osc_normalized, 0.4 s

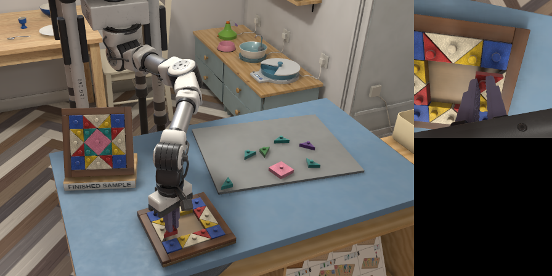R 904 -61 62, 0 1 -100, 38 -93 -1, 11. Base. Camera 1786 -343 936, -77 33 -54, 39 92 1

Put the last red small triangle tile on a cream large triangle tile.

[0.005, -0.023, -0.097, 0.000, 0.000, 0.000, 1.00, 0.000, 0.000, 0.000]
